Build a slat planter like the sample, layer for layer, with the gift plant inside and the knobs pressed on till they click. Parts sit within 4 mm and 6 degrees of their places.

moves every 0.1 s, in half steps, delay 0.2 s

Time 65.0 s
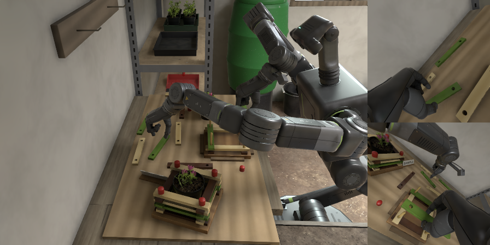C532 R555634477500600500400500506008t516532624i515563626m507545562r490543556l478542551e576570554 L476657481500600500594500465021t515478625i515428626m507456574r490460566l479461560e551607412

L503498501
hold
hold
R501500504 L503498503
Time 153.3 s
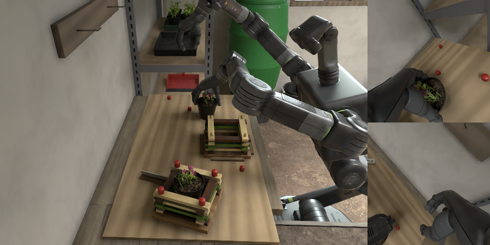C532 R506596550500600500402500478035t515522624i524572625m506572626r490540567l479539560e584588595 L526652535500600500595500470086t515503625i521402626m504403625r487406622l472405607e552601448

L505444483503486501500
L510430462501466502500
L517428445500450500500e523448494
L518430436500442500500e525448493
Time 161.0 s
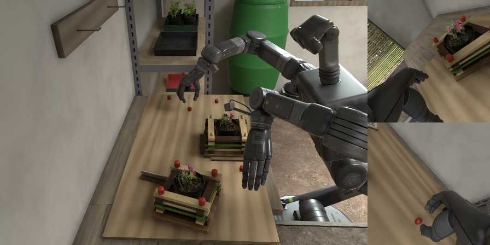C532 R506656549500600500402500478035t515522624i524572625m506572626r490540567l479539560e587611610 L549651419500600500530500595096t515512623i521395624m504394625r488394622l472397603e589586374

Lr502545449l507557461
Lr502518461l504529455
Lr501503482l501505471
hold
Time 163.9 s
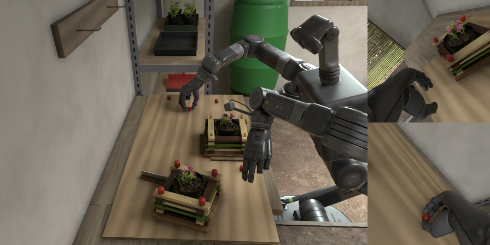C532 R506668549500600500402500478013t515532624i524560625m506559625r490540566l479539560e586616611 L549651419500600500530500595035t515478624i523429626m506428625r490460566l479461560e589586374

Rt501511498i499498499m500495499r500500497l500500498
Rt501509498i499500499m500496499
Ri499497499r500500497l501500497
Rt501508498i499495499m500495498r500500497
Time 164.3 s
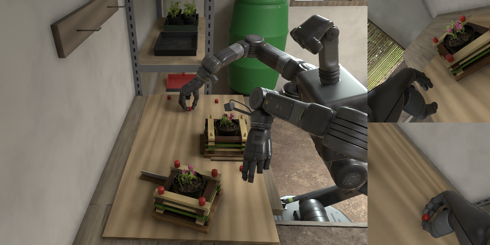C532 R506668549500600500402500478011t515533624i524559625m506559625r490540565l479539559e586616611 L549651419500600500530500595035t515478624i523429626m506428625r490460566l479461560e589586374

R503488497t500509498r500500497l501501498
R505466490i499495498r500500497l500500498
R512448473t501510497r500500497l500500498
R522446448l500500498e482466479
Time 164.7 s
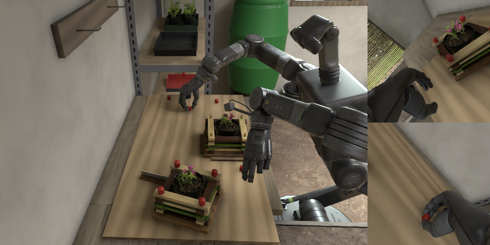C532 R506667549500600500402500478011t515533624i523559626m506559625r490540562l479540556e586616611 L549651419500600500530500595035t515478624i523429626m506428625r490460566l479461560e589586374

R529452426m500494498r500501497l500501498 L501498497
R532456417l500501498
R531460415t501511496m499494497l500501498
R531460415t501512496i499495498r500501499
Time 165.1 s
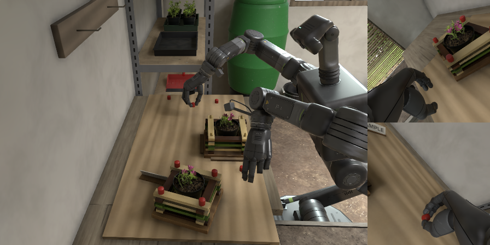C532 R510657539500600500402500478011t515533624i523559625m506559625r490540558l479540553e583610607 L549651419500600500530500595035t515478624i523429626m506428625r490460566l479461560e589586374

R534460416m499493497l500501499e467458450
R534458416i499494498r500502499
R532460417t501512496
R532462417 L503498501
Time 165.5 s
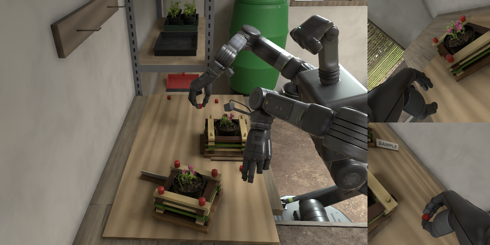C532 R516648521500600500402500478010t516534624i523559625m505558625r490541557l478541551e576602598 L548651419500600500530500595035t515478624i523429626m506428625r490460566l479461560e589586374

R531462421t500512496
R526468436
R518476455
R510488480
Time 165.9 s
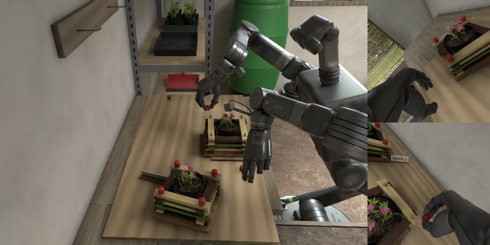C532 R524639501500600500402500478010t515534624i523559625m505558625r490543556l478542551e570594585 L548651418500600500530500595035t515478624i523429626m506428625r490460566l479461560e589586374

R505496496
hold
hold
hold
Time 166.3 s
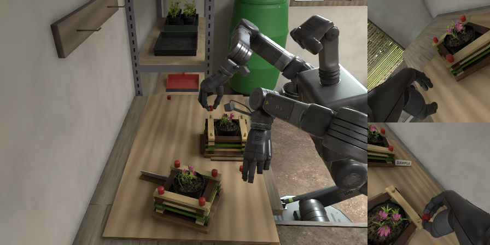C532 R526638497500600500402500478010t515534624i523558625m505558625r490543556l478542551e569591580 L548651419500600500530500595035t515478624i523429626m506428625r490460566l479461560e589586374

hold
hold
R501500504
hold
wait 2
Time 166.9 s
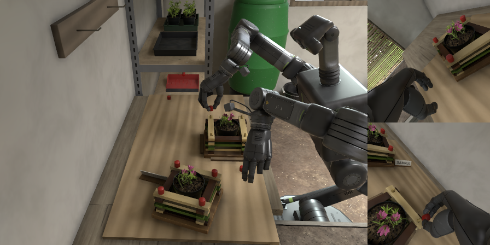C532 R525638497500600500402500478010t515534624i523558625m505558625r490543556l478542551e569591580 L549651418500600500530500595035t515478624i523429626m506428625r490460566l479461560e589586374

R504512499501500502500e499498498
R504526499502500506500
R504526499
R503520501m500493496
R501516502
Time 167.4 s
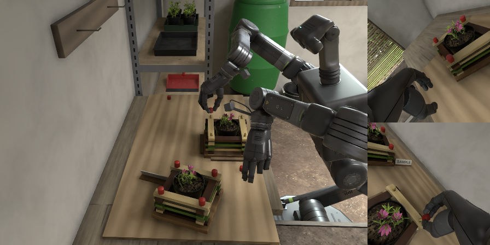C532 R526641497498600501402498478010t515534624i523558625m505558625r490543556l478542551e569591580 L549651418500600500530500595035t515478624i523429626m506428625r490460566l479461560e589586374

R501516502
hold
R503502501
hold
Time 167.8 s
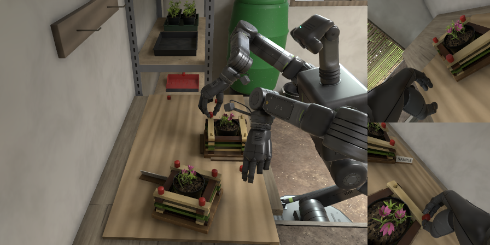C532 R526645497497600501402498478010t515533624i523558625m505558624r490543556l478542551e567593580 L548651419500600500530500595035t515478624i523429626m506428625r490460566l479461560e589586374

hold
Rt500506498i500497499m500496498
R501500502t500499500i500499500m500499500
Ri500501500m500501500
Rt500499500i500502500m500502500
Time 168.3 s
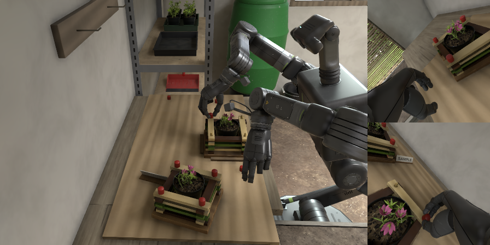C532 R526646497497600501402498478010t515533624i523558625m505558624r490543556l478542551e567593580 L549651419500600500530500595035t515478624i523429626m506428625r490460566l479461560e589586374

Rt500499500i500503500m500503500
R503498501t500498500i500503500m500503500
R503496501t500492500i500509500m500509500r500500503l501498502
R503492503t500492500i500510500m500510500r500499504l500499503 L502498506
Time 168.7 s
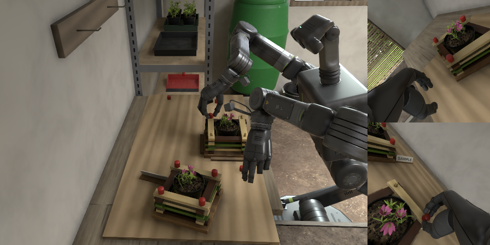C532 R525646497497600501402498478015t515531624i523561625m505561625r490543556l478542551e567593580 L549651419500600500530500595035t515478624i523429626m506428625r490460566l479461560e589586374

R504472511500504500500r500498507l500498506 L504504528
R507456525500510500500t500497500l500499504 L503508556
R513470555500524500500m501501500r499501503 L503514582
R519496583500534500500r500500502l501500502 L504516596
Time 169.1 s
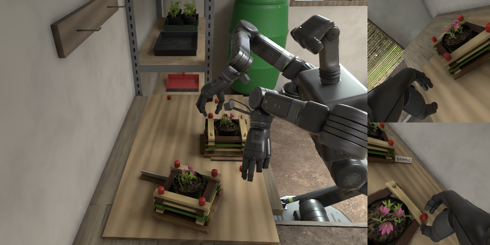C532 R526644497497600501402498479032t515523624i524570625m505571625r490541561l478540555e568592581 L549652421500600500530500595035t515478624i523429626m506428625r490460566l479461560e587585376

R519514597499540498500r500500502e538504552 L505516587e450478586
R521522596499540498500l500500502e540506552 L505512568501500502500
R523524594499540498500r500499501 L504504537
R522522592500542500500r500499501l500500501
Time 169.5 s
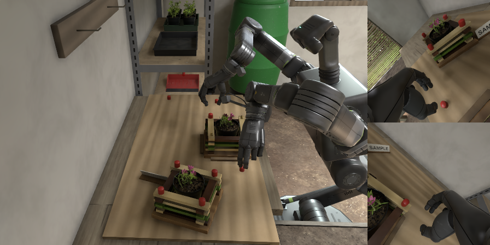C532 R529642516499600501400498505034t515522624i524571625m506571625r490541565l479539558e575591589 L549656441500600499530501595035t515478624i523429626m506428625r490460566l479461560e575580393

R520524593500542500500
R520524593499540498500
R521524595499540498500e543524544
R521524595501540497500e543526542
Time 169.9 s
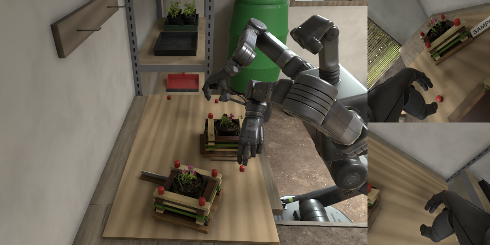C532 R533648536499600500406499535035t515522624i524571625m506571625r490540566l478539559e583595601 L549656444500600500530500595035t515478624i523429626m506428625r490460566l479461560e573579398

R521522595502540499500e544528540 L502498499
R521522590500540500500e546530539
R517520579500534500500
R512514559499526498500
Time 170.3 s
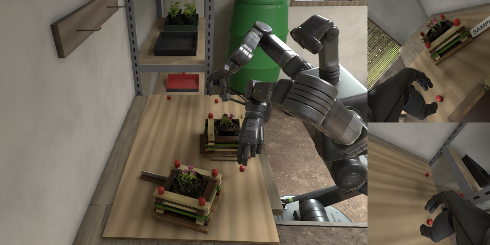C532 R537653557500600500421500562035t515522624i524571625m506571625r490540566l478539559e593602610 L549656444500600500530500595035t515478624i523429626m506428625r490460566l479461560e573579398

R507506532502516499500
R503500509
hold
hold
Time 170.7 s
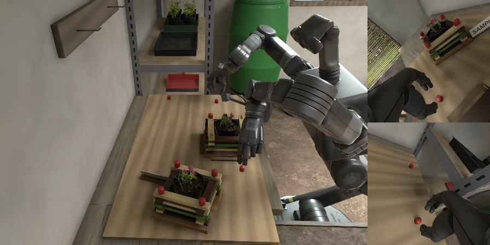C532 R539656568500600500432500574035t515522624i524571625m506571625r490540566l478539559e599607616 L549656444500600500530500595035t515478624i523429626m506428625r490460566l479461560e573579398

hold
hold
R502496495
hold
hold
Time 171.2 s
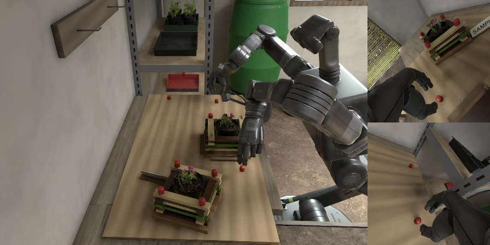C532 R539656568500600500432500574035t515522624i524571625m506571625r490540566l478539559e599607615 L549656444500600500530500595035t515478624i523429626m506428625r490460566l479461560e573579398

hold
L500522500t500499500i500501500
L500546500499500498500t500495499i500503499m500502499r500500499l500500499
L501552497t500498500i501503500m500502500l500499500
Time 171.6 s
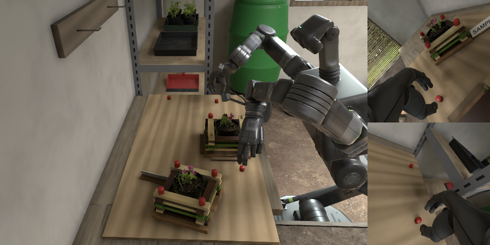C532 R539656567500600500432500574035t515522624i524571625m506571625r490540566l478539559e599606615 L549657444499600500530500595035t515478624i523429626m506428625r490460566l479461560e573579398

L502542499t500498500i500501500m500501500
L502524499t501494499i500503499m500503499r500499498l500500499
Lt500501500i500501500m501500500r500500501l500501500
Lt500497500i500503500m500502500r500500499l500500499
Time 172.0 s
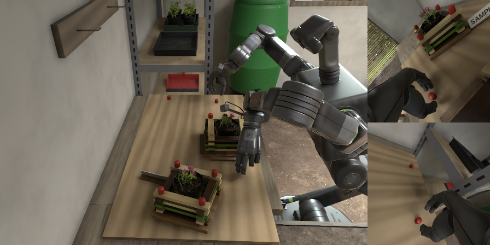C532 R539656567500600500432500574035t515522624i524571625m506571625r490540566l478539559e599606615 L549667444501600499530500595030t515475624i524432625m506430625r490460566l479460559e568583400

Lt499502501i500499501m500500501r500500501l500500501
L501498497t500498500i500501500m500501500
Lt500500501i500502500m500501500
L501500497t500496500i500505500m500505500
Lt500496500i500505500
Lt500495500i500505500m500504500
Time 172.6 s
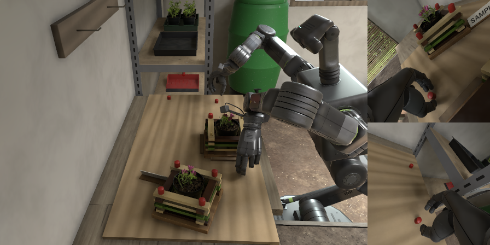C532 R539656567500600500432500574035t515522624i524571625m506571625r490540566l478539559e599606615 L549667444500600500530500595024t515473624i524435625m506432625r490460566l478461560e567584400

Lt500496500i500505500m500505500
Lt500496500i500505500m500505500
Lt500501500i500501500m500505500
Lt500501500m500505500
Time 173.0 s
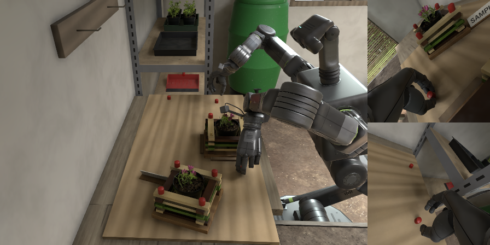C532 R539656567500600500432500574035t515522624i524571625m506571625r490540566l478539559e599606615 L549668444500600500530500595015t515468625i524440626m506437625r490460566l478461560e567584400

Lt500495499i499503499m500501499
Lt501488497i499506498m500502498r500500498l501500498
Lm500501499r500500497
Lt501489497m500503499r500500497l501500497
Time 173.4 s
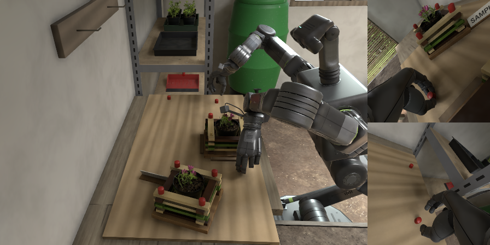C532 R539656567500600500432500574035t515522624i524571625m506571625r490540566l478539559e599606615 L549667444500600500530500595012t515469625i524442626m506441625r490460566l479461560e567584400

Li499506498m500504498r500500497
L502494499m500505498r500500497l501500497
L503468503500502500500t502489497r500500497
L505436507502506499500r500500497l500500498
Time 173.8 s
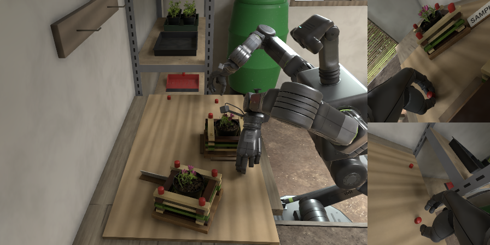C532 R539656567500600500432500574035t515522624i524571625m506571625r490540566l478539559e599606615 L549667444501600500530500595011t514467624i524442625m507441625r490460562l479461556e567584400

L508414523502516499500r500499497l500500498
L512408540500530500500i499507498m499505498l500500498
L516416562498544501500t502488496r500499498l500499498e526458525
L518428574500552500500t502487496m499506498e520464533
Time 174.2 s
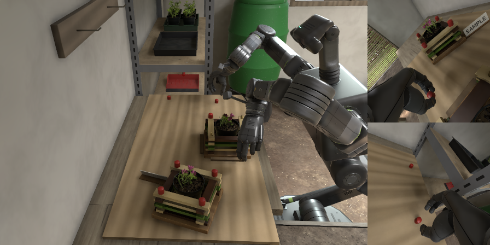C532 R539656567500600500432500574035t515522624i524571625m506571625r490540566l478539559e599606615 L550653448501600500538499592010t515467624i524442625m507441625r491459558l479461553e572579399

L519444572500550500500t502486495i498507497m500506497r499499499e513474530
L516458558500542500500m500507497l500499499e507484521
L509478533502526499500r499499499e504492511
Li498507498r500499499l500499499e500498500
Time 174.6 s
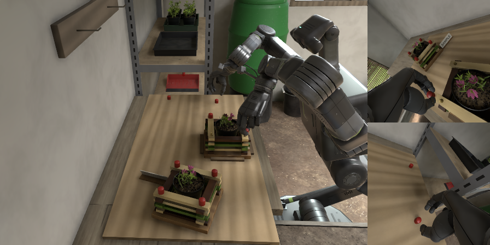C532 R539656567500600500432500574035t515522624i524571625m506571625r490540566l478539559e599606615 L553639463501600499568500573009t515466624i524443625m506441625r490459557l479460552e576571405

L501498497
R501498497
R501502497t500502500i500498500m500498500 L501500497501500502500
R500522500i500500501m500500501 L501514497503500508500
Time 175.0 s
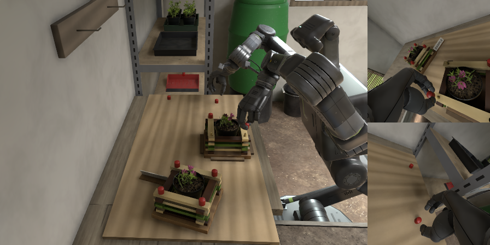C532 R539656567500600500432500574035t515522624i524571625m506571625r490540566l478539559e599606615 L554638466501600500574499568009t516466624i524443626m506441625r490458556l478459551e577570407

R500544500498500501500t501507499i500498500m500498500r500500498l500500499 L502530495505498513500
R500550500t500499500i501500500m500500501r499500500l501500500 L502530495
R502542499t500504499i500497499m500497499 L503520497
R501524497t500499501i500498500m500498500r500500501l500500501 L501516497
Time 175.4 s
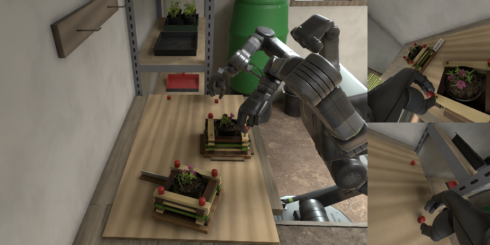C532 R539663567500600499432501574029t515526624i524570625m506570625r490540565l478539559e598608616 L554642465495600502573503568009t516466624i524443626m506441625r490458556l478459551e576570407

Rt500503500m500498499l500499500 L503516497t501488496i498508497r500499500
Rt501507499i499497500m500496499r500500497l500500498 L503512497
Rt500499500i500500501m500500501r500501500l501500500 L501504497
Ri500501500m500501501r500500501l500500501
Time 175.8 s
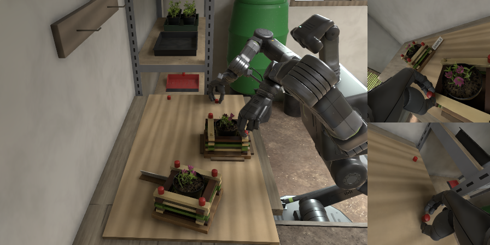C532 R539668567500600499432501574027t515526624i524568625m506568625r490540566l479539560e598611616 L554645465495600502573503568009t516466624i524443625m506441625r490457556l478459551e574572408

hold
L501496497
L501482497t500486496m500505498
L501468497
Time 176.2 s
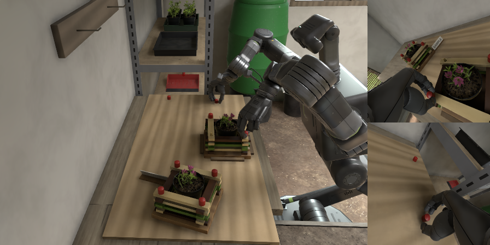C532 R539667567500600499432501574027t515526624i524568625m506568625r490540566l478539560e598611616 L554646465495600502573503568009t516466624i524444625m506442625r490457556l478459551e574572408

L503460497
L503462497
L502476499
R502498499
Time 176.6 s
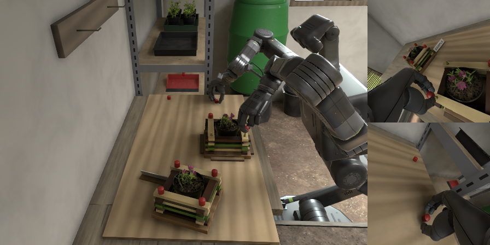C532 R539667567500600499432501574028t515526624i524568625m506568625r490540566l478539560e598611616 L554639465495600502573503568009t515466624i524444625m506441625r490457556l478459551e576570406

hold
L501498497
Rt500502500i500498500m500497500 L501500497501500502500
Rt500504500i500496500m500495500 L501514497505500502500
R501500497i500496500m500495500 L501530497507502502500
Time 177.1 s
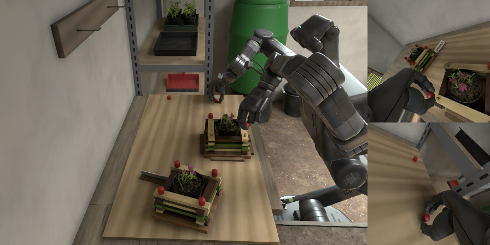C532 R539668567500600499432501574028t515526624i524568625m506568625r490540566l478539560e598611616 L554638465495600502573503568009t515466624i524444625m506441625r490457556l478459551e577570406

R501500497t500503500i500496500m500495500 L501530496
Rt500503500i500496500m500495500 L501520497
Ri500496500m500495500 L502516499
Rt500503500i500495500m500494500 L502516499
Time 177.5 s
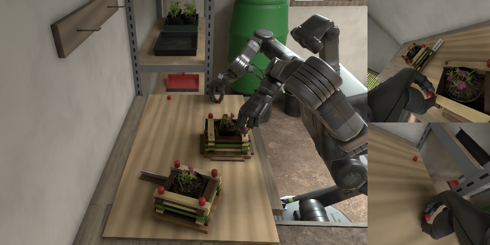C532 R539668567500600499432501574019t515530624i524564625m506562625r490540566l478539560e598611616 L553643465494600505574501568009t515466624i524444625m506441625r490457556l478459551e575572405

Rt500499500i500495500m500499499 L501514497t500488496i499506498m500508496
Ri500495500m500500499
hold
Rt500507499i500499499m500496499r500500499l501500499
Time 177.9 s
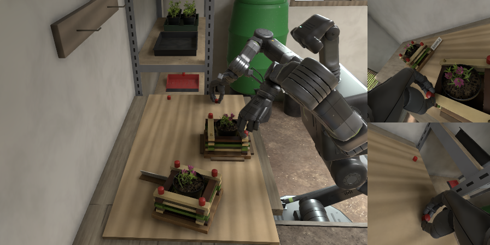C532 R539668568500600499432501574013t515530624i524558625m507558626r490540566l478539560e598611616 L553646466494600505574501567008t515466624i524445625m506441625r490457556l478459551e574573406

Rt501512497i499498498m499494498r500500497l501500497 Lt500486496i499504499m500506498
Rt501508498i499499499m500496499
Rt501508498i499497499m500495498r500500497l501500497 Lt500490497i499503499m500505498
Rt501509498i499496499m500494498r500500497l501500497 Lt500497499i499501499m500502499
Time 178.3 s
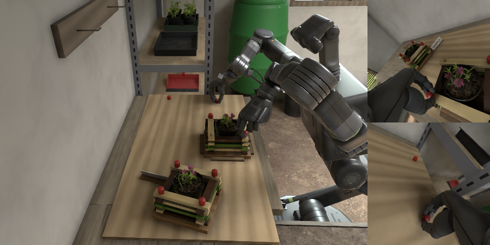C532 R539668567500600499432501574011t515531624i524557625m506557625r490540565l479539559e598611616 L553646465494600505574501568008t515466624i524445625m506441624r490457556l478459551e574573406

R501494497r500500497 L501500497t500501500i500500499m500500499
R504472486t500510497r500500497l500500498 Lt500501500i500499500m500499500
R509450471i499495498r500501497l500500498e488466483 L503500497t500501500i500498500m500498500
R515446442m499494497l500501498 Lt500502500i500497500m500497500e504496501
